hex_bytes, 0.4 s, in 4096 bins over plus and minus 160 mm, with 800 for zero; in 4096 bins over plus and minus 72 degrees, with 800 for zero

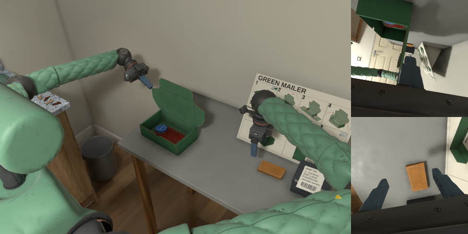R 256 885 893, 0 100 0, 56 0 83, 85. L -187 844 1298, 63 47 -62, 70 0 71, 0. Base. Camera 1007, -5 63 78, 100 7 0

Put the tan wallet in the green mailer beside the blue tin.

58C886B6B8008008003B27FB7FB7FF800800800FFF800800800
